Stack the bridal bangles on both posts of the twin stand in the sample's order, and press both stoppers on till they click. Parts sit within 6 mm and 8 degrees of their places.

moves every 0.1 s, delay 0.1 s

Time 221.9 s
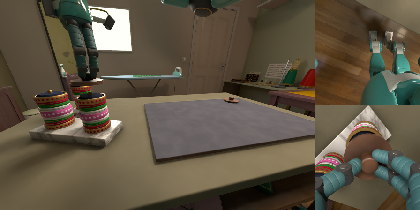C520 R446506315501600500575499433012t500485644i512514646m488515646e519462325 L428476247500600500583500556126t500575645i512426647m488426647e376452205 E466520

R444496494500481501500
R444498494500481502500
R452501495501483502500
R464502496501486501500
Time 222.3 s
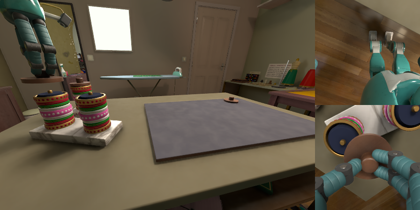C520 R423506312501600499590499457012t500485644i512514646m488515646e497460311 L428476247500600500583500556126t500575645i512426647m488426647e376452205 E466520

R478503498501491501500
R491502499
R498500501500499501500
R501499501500500501500
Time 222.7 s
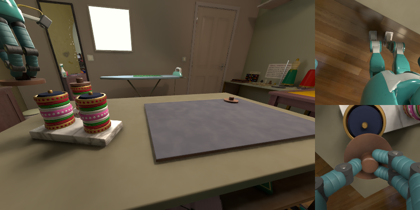C520 R417506311500600500594500465012t500485644i512514646m488515646e491459305 L428476247500600500583500556126t500575645i512426647m488426647e377452205 E466520

hold
hold
hold
R503503511
